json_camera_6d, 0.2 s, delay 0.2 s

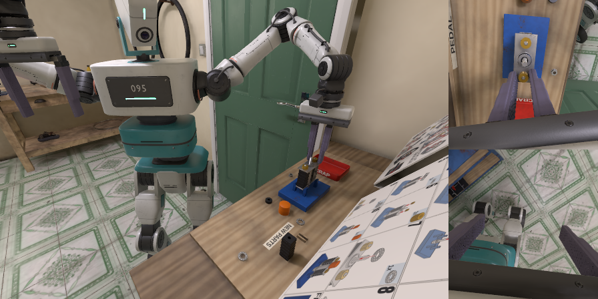R -442 -97 520, 3 88 48, -100 0 6, 128. L 283 23 629, 3 88 48, -80 -26 53, 20. Camera 1309, -2 -88 -48
{"right": {"position": [-0.442, -0.097, 0.520], "rotation": [-0.056, 0.478, -0.876, -0.998, -0.003, 0.062], "gripper": 0.128}, "left": {"position": [0.283, 0.023, 0.629], "rotation": [-0.593, 0.396, -0.700, -0.804, -0.265, 0.532], "gripper": 0.020}}

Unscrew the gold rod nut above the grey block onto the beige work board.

{"right": {"position": [-0.442, -0.097, 0.521], "rotation": [-0.056, 0.478, -0.876, -0.998, -0.003, 0.062], "gripper": 0.128}, "left": {"position": [0.283, 0.023, 0.629], "rotation": [-0.993, 0.077, -0.092, -0.117, -0.468, 0.876], "gripper": 0.020}}
